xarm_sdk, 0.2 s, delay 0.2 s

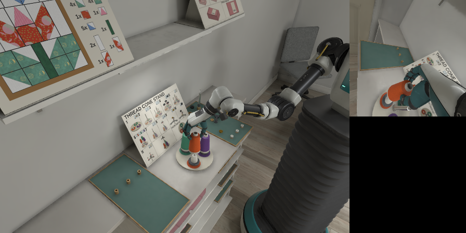R 651 -203 227, 0 0 -100, 97 -25 0, 36, tips 14 20 124, 24 71 126, 6 72 125, -10 43 56, -22 42 51. Base. Camera 1023 502 941, -28 -74 -61, -94 35 1
arm.set_servo_cartesian([651.4, -203.3, 227.4, 179.9, 0.1, 75.6])
arm.set_gripper_position(320)
arm.move_thumb(14.4, 20.1, 124.0)
arm.move_index(24.2, 70.8, 125.6)
arm.move_middle(6.0, 71.7, 125.4)
arm.move_ring(-10.1, 43.4, 55.7)
arm.move_little(-21.9, 41.6, 50.6)
base.move(0.0, 0.0, 0.0)

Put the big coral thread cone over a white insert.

arm.set_servo_cartesian([651.2, -203.4, 228.0, 179.9, 0.1, 75.6])
arm.set_gripper_position(191)
arm.move_thumb(17.4, 34.2, 122.0)
arm.move_index(22.8, 62.8, 123.5)
arm.move_middle(6.1, 64.5, 123.3)
arm.move_ring(-10.3, 43.7, 55.5)
arm.move_little(-21.0, 40.7, 51.4)
base.move(-16.2, -14.2, 0.7)
